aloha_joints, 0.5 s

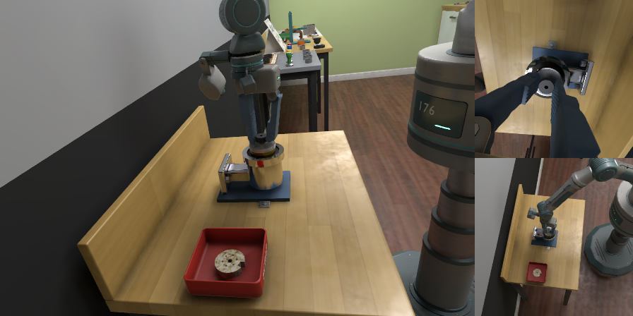R joints 1 47 92 1 41 123, 633 -12 133, 1 1 -100, 82 -58 0, 25. Torso joints 323. Base. Camera 798 567 389, -18 -88 -45, -96 26 -14
[0.023, 0.815, 1.609, 0.011, 0.708, 2.153, 0.28, 0.323, 0.000, 0.000, 0.000]

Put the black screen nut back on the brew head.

[0.027, 0.816, 1.614, 0.006, 0.702, 2.346, 0.45, 0.323, 0.000, 0.000, 0.000]
